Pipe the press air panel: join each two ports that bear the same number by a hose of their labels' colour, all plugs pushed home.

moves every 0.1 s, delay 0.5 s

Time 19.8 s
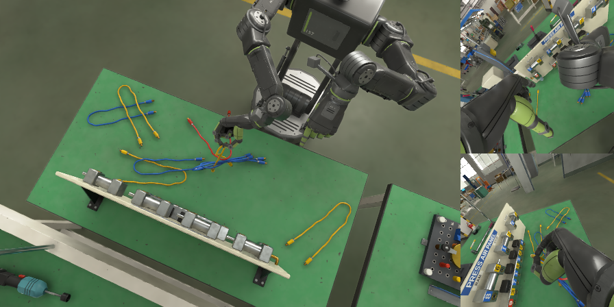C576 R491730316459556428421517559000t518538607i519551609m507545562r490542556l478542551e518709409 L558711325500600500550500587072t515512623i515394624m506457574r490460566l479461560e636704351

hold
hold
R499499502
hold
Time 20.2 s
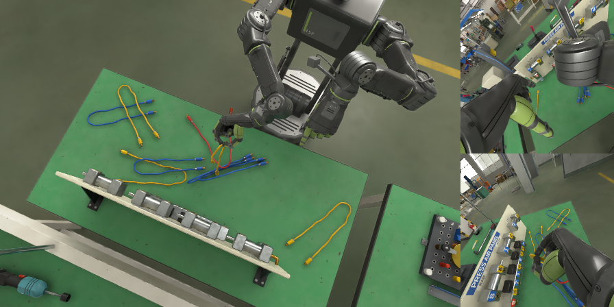C576 R490729316459556428421517559000t518538607i519551609m507545562r490542556l478542551e518709409 L558711325500600500550500587072t515512623i515394624m506457574r490460566l479461560e636704351

hold
hold
hold
hold
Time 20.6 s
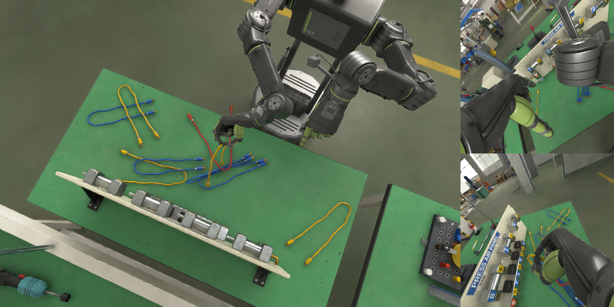C576 R490729316459556428421517559000t518538607i519551609m507545562r490542556l478542551e518709409 L558711325500600500550500587072t515512623i515394624m506457574r490460566l479461560e636704351

hold
hold
hold
hold
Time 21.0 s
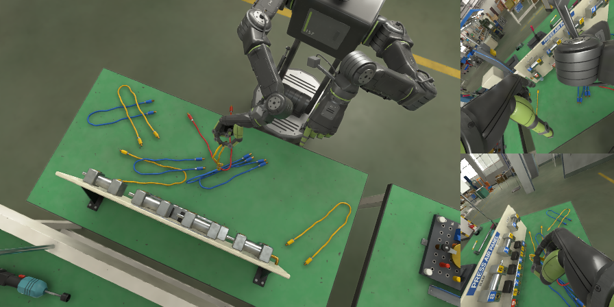C576 R490729316459556428421517559000t518538607i519551609m507545562r490542556l478542551e518709409 L558711325500600500550500587072t515512623i515394624m506457574r490460566l479461560e636704351

hold
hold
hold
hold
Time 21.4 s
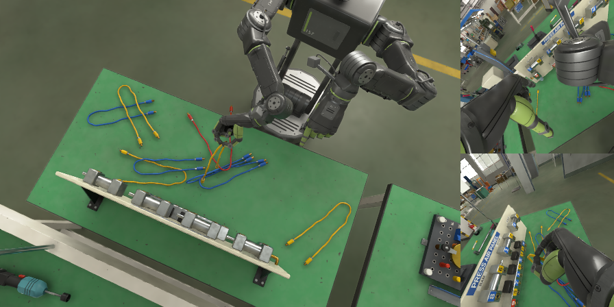C576 R490729316459556428421517559000t518538607i519551609m507545562r490542556l478542551e518709409 L558711325500600500550500587072t515512623i515394624m506457574r490460566l479461560e636704351

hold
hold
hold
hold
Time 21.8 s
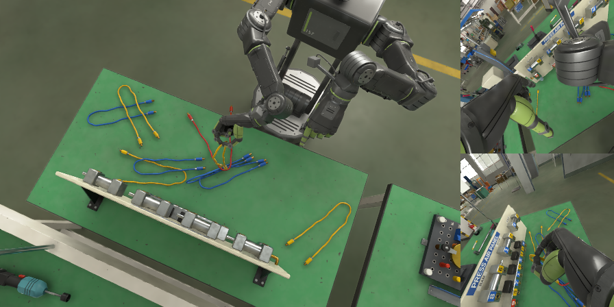C576 R490729316459556428421517559000t518538607i519551609m507545562r490542556l478542551e518709409 L558711325500600500550500587072t515512623i515394624m506457574r490460566l479461560e636704351

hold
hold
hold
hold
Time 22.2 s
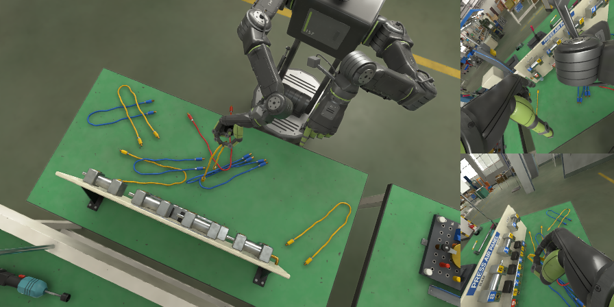C576 R490729316459556428421517559000t518538607i519551609m507545562r490542556l478542551e518709409 L558711325500600500550500587072t515512623i515394624m506457574r490460566l479461560e636704351

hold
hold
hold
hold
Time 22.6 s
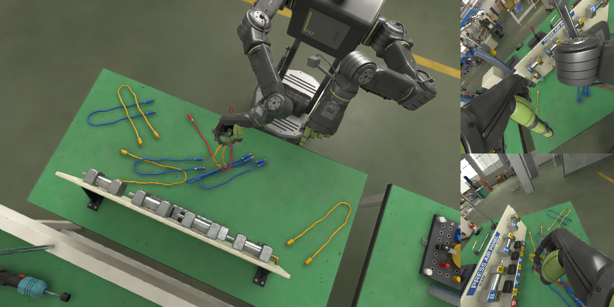C576 R490729316459556428421517559000t518538607i519551609m507545562r490542556l478542551e518709409 L558711325500600500550500587072t515512623i515394624m506457574r490460566l479461560e636704351

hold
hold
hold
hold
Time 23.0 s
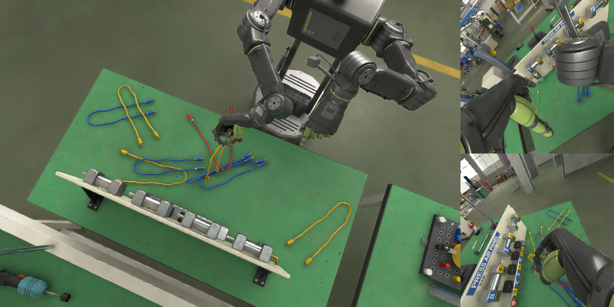C576 R490729316459556428421517559000t518538607i519551609m507545562r490542556l478542551e518709409 L558711325500600500550500587072t515512623i515394624m506457574r490460566l479461560e636704351

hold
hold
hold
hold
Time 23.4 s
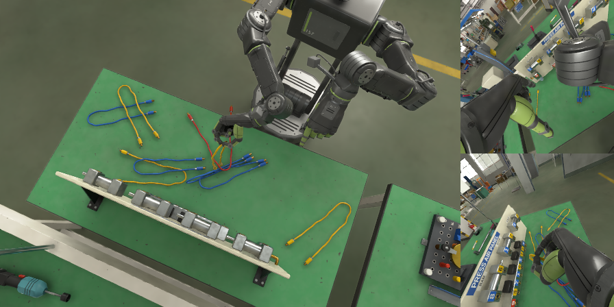C576 R490729316459556428421517559000t518538607i519551609m507545562r490542556l478542551e518709409 L558711325500600500550500587072t515512623i515394624m506457574r490460566l479461560e636704351

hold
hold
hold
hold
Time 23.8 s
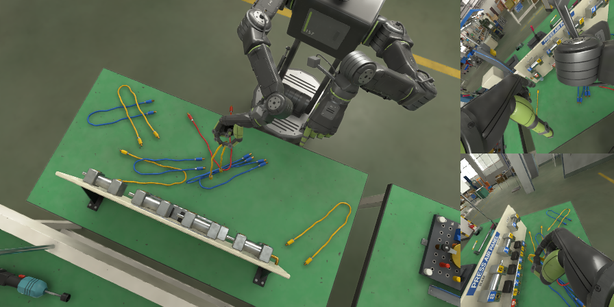C576 R490729316459556428421517559000t518538607i519551609m507545562r490542556l478542551e518709409 L558711325500600500550500587072t515512623i515394624m506457574r490460566l479461560e636704351

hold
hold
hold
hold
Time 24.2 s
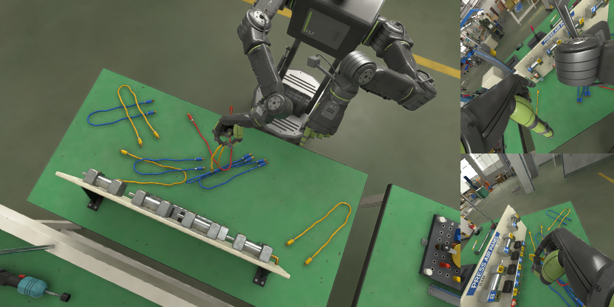C576 R490729316459556428421517559000t518538607i519551609m507545562r490542556l478542551e518709409 L558711325500600500550500587072t515512623i515394624m506457574r490460566l479461560e636704351

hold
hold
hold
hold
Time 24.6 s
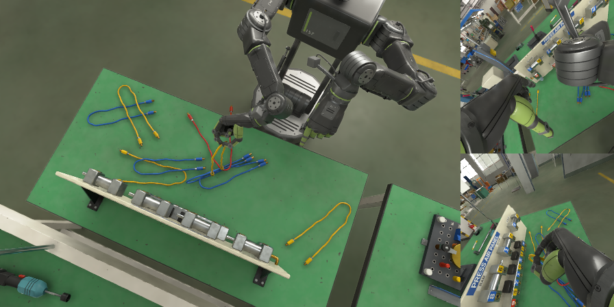C576 R490729316459556428421517559000t518538607i519551609m507545562r490542556l478542551e518709409 L558711325500600500550500587072t515512623i515394624m506457574r490460566l479461560e636704351

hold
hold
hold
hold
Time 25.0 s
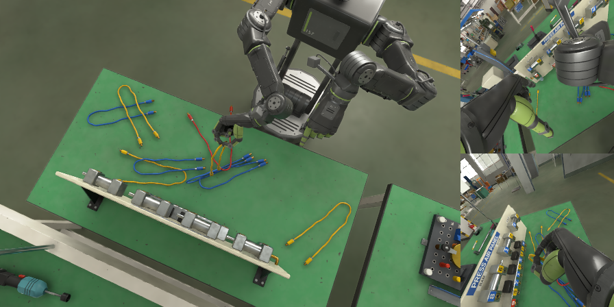C576 R490729316459556428421517559000t518538607i519551609m507545562r490542556l478542551e518709409 L558711325500600500550500587072t515512623i515394624m506457574r490460566l479461560e636704351

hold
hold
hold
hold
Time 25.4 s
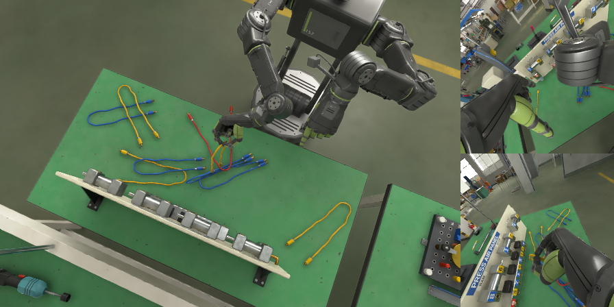C576 R490729316459556428421517559000t518538607i519551609m507545562r490542556l478542551e518709409 L558711325500600500550500587072t515512623i515394624m506457574r490460566l479461560e636704351

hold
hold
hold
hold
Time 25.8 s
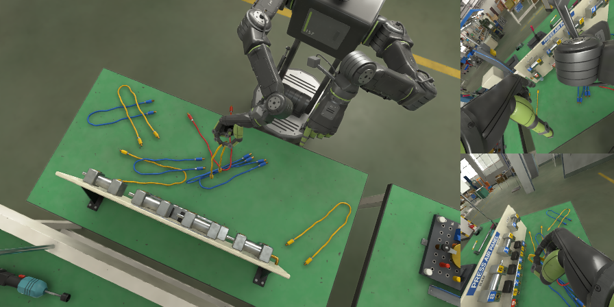C576 R490729316459556428421517559000t518538607i519551609m507545562r490542556l478542551e518709409 L558711325500600500550500587072t515512623i515394624m506457574r490460566l479461560e636704351

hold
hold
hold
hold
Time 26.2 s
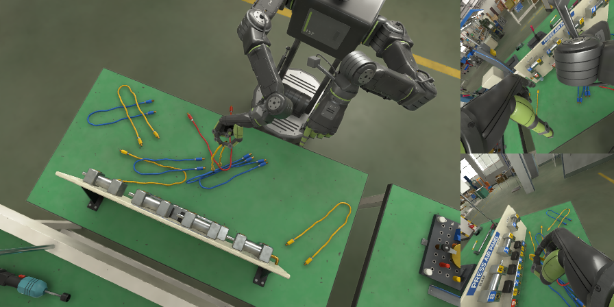C576 R490729316459556428421517559000t518538607i519551609m507545562r490542556l478542551e518709409 L558711325500600500550500587072t515512623i515394624m506457574r490460566l479461560e636704351

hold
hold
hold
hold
